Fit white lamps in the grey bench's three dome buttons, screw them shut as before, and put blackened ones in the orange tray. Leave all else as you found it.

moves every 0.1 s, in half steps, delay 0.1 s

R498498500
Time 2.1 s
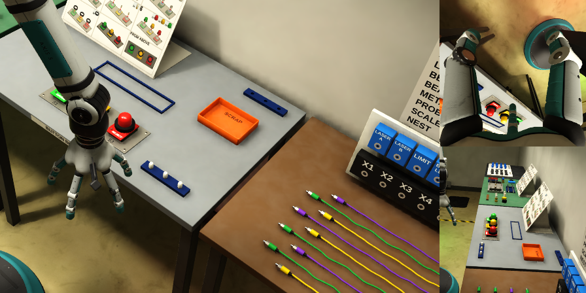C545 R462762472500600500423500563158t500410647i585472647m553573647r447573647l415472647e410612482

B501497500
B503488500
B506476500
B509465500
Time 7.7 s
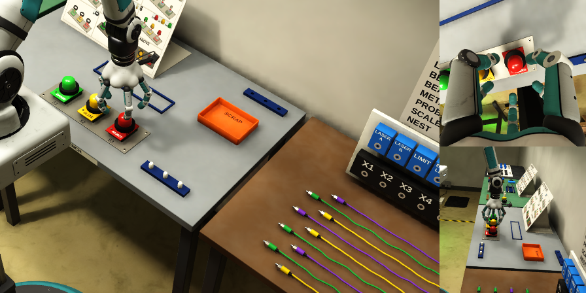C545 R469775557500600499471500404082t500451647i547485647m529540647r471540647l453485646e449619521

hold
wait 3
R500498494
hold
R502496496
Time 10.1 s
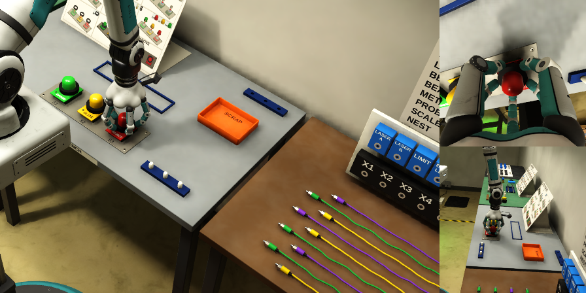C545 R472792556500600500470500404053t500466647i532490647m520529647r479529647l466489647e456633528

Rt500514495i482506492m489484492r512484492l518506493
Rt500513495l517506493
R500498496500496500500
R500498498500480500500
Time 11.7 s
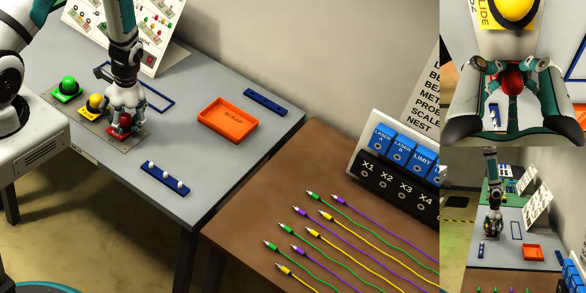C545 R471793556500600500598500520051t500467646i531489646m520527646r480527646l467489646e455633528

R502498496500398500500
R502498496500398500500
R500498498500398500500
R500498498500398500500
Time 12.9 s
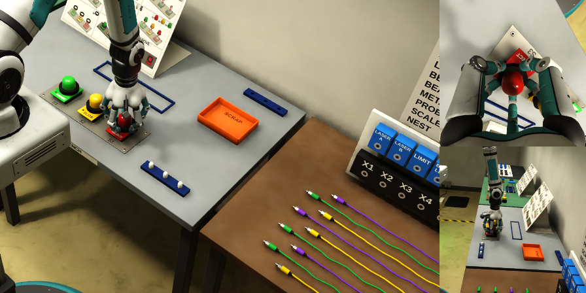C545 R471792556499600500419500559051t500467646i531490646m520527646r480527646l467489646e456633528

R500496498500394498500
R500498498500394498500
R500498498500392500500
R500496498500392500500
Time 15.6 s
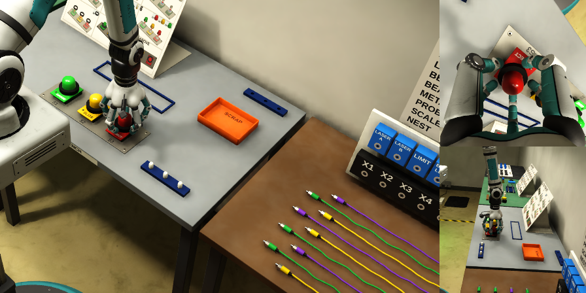C545 R471792556500600500455500589063t500461647i537488647m523532647r477532647l462488646e455633528

R500498498502604500500
R500498496502604500500
R500498496500606500500
R500498498500606500500
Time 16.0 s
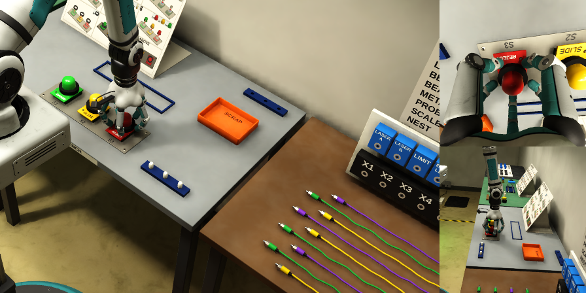C545 R471792556500600500532500595063t500461647i537488647m523532647r477532647l462488646e455633528

R500498498500604500500
R500498498500604500500
R500498498502604500500
R500498496502604500500
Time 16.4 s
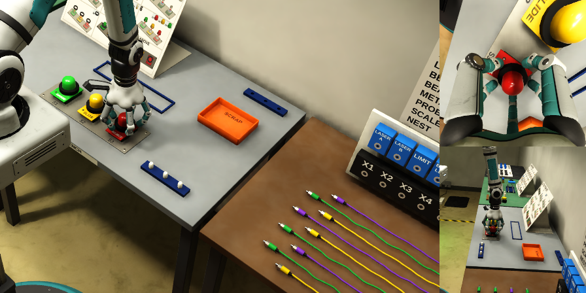C545 R471792556500600500585500553063t500461647i537488647m523532647r477532647l462488646e455633528

R502498496500606500500
R500498498500606500500
R500498498500604500500
R500498498500604500500
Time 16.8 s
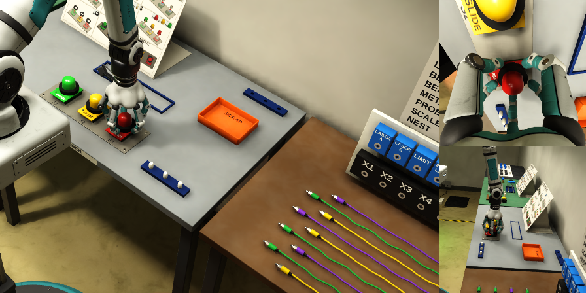C545 R471792556500600500594500467063t500461647i537488647m523532647r477532647l462488646e455633528

R500498498502606500500
R500500496502602500500
R500498496500568500500
R500498498500528500500
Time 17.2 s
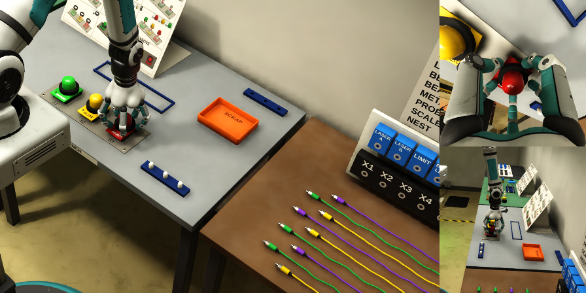C545 R471792556500600500552500415063t500461647i537488647m523532647r477532647l462488646e455633528

hold
hold
Rt500501500i498501500m499499500r501499500
Rt500505500i495502500m497496500r503496500l504501500
R500498496500498500500t500505500i495502500m497495500r503495500
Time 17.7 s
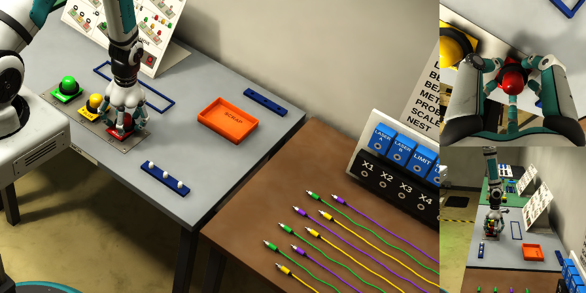C545 R471792556500600500550500413059t500462647i536488647m522531647r478531647l463488646e455633528

R500498496500490500500t500505500i495502500m497495500r503495500l504501501
R500498498500456500500t500501500i499500500m499498500r503495500l504501501
R500498498500416500500m500500499r501500499l505501500
R500498498500398500500l506502499
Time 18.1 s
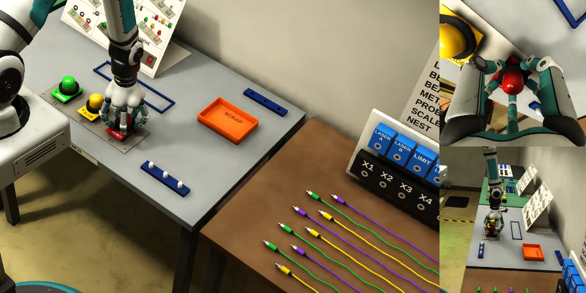C545 R471792556500600500575500434055t500464647i534489647m521529647r479528647l467489647e455633528

R500498498500396500500t500503499i495501499m497496499r503496499l503501499
R500498498500394500500t500506498i491503497m494492497r506492497l506502497
R502498498500394500500
R500498498500394500500l507502497
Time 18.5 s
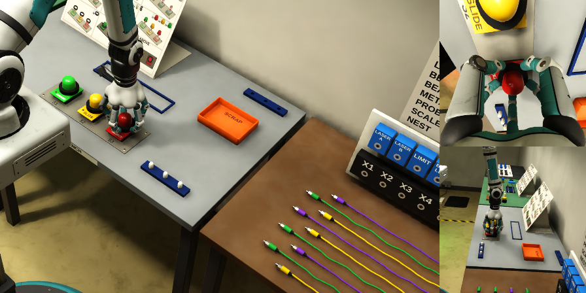C545 R471792556501600500600499498053t500466647i533490647m520528647r479528647l468490647e455633528

R500498498500396500500m496493498
R500498498500396500500l507503498
R500498498500394502500
R500498498500394502500
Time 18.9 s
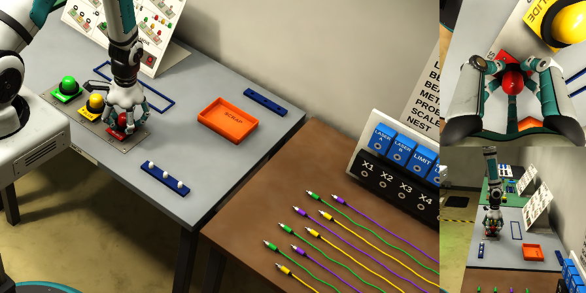C545 R471792556500600500565500576052t500465647i533490647m520528647r479527647l468489647e455633528

R500498498500394500500
R500498496500394500500
R500498496500394500500i492501498r507494498
R500498498500396500500
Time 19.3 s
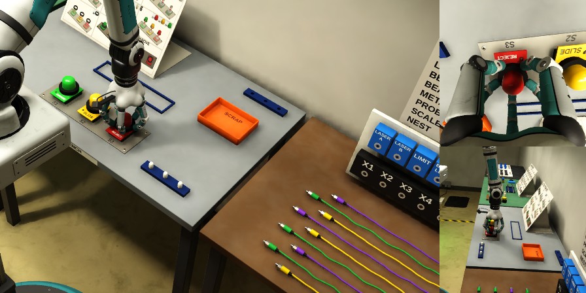C545 R472792556500600500501500600052t500466647i533490647m520528647r479527647l468490647e456633528

R500498498500396500500
R500498496500394500500
R500498496500394500500
R500498496500394500500
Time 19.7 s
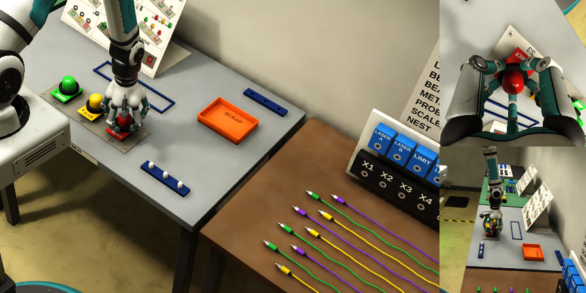C545 R472792556500600500423500563052t500465647i533489647m520528647r480527647l468490647e456633528

R500498496500394500500
R500498496500396500500
R500498496500396500500
R500498496500394500500
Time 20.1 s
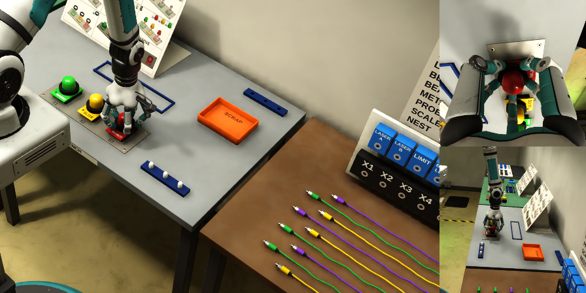C545 R471792556500600500401500490052t500465647i533489647m520528647r479527647l468490647e455632528

R500498496500394500500
R500498496502398500500
R500498496502430500500
R500498496500472500500
